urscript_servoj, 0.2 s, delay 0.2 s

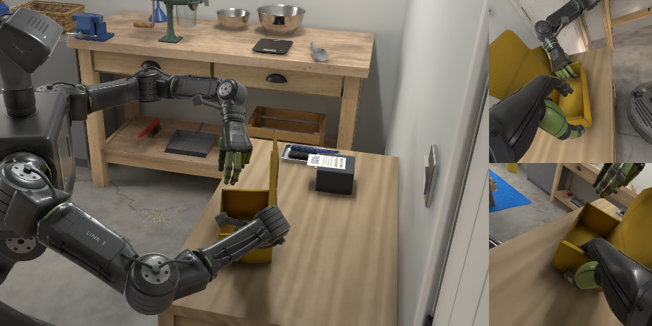R joints 64 35 -64 75 108 -77 -50, 486 -110 23, -25 11 -96, 9 99 9, 5, tips 15 45 122, 21 65 125, 4 65 124, -13 63 122, -28 65 109. L joints 84 41 -78 84 119 -72 -39, 487 108 138, -18 -10 -98, -15 99 -8, 70, tips 15 -7 124, 23 -90 125, 6 -93 125, -10 -40 66, -21 -39 60. Torso joints 342. Base. Camera 307 -1212 871, 15 87 -47, 99 -16 3
servoj([1.1147, 0.6068, -1.1236, 1.3011, 1.8919, -1.3492, -0.8696]) # right
rq_move(242) # right
set_thumb([0.015, 0.045, 0.122]) # right
set_index([0.021, 0.065, 0.125]) # right
set_middle([0.004, 0.065, 0.124]) # right
set_ring([-0.013, 0.063, 0.122]) # right
set_little([-0.028, 0.065, 0.109]) # right
servoj([1.4710, 0.7137, -1.3554, 1.4596, 2.0807, -1.2627, -0.6798]) # left
rq_move(70) # left
set_thumb([0.015, -0.007, 0.124]) # left
set_index([0.023, -0.090, 0.125]) # left
set_middle([0.006, -0.093, 0.125]) # left
set_ring([-0.010, -0.040, 0.066]) # left
set_little([-0.021, -0.039, 0.060]) # left
set_torso([0.342])
set_base([0.000, 0.000, 0.0000])

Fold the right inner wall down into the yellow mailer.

servoj([1.1154, 0.5877, -1.1303, 1.2593, 1.9026, -1.3763, -0.8677]) # right
rq_move(255) # right
set_thumb([0.017, 0.060, 0.116]) # right
set_index([0.021, 0.057, 0.122]) # right
set_middle([0.004, 0.064, 0.124]) # right
set_ring([-0.013, 0.061, 0.121]) # right
set_little([-0.027, 0.064, 0.109]) # right
servoj([1.5789, 0.9197, -1.3940, 1.8247, 1.8476, -0.9646, -0.2492]) # left
rq_move(162) # left
set_thumb([0.015, -0.023, 0.124]) # left
set_index([0.023, -0.070, 0.125]) # left
set_middle([0.006, -0.072, 0.125]) # left
set_little([-0.021, -0.039, 0.059]) # left
set_torso([0.341])
set_base([0.000, 0.000, -0.0001])
